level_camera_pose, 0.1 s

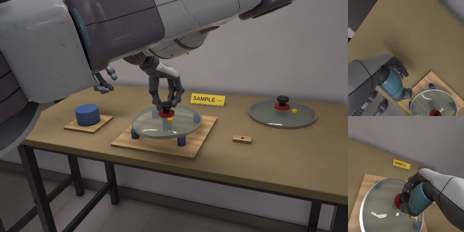R -51 408 985, -2 100 0, 76 1 65, 34, tips 21 31 153, 34 86 154, 8 84 154. L -269 372 1139, 67 57 -47, 47 -82 -33, 43, tips 21 -27 153, 30 -89 155, 6 -90 154. Camera 525, -2 42 91, 100 5 0
R487602496498600500576501565034t500500500i500500500m500500500 L433593535567557453547418467043t500500500i500500500m500500500

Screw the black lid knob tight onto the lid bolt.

R488602496500600499597500523019t502515497i499493499m500493498 L433593535567557453547418467042t500499500m500499500
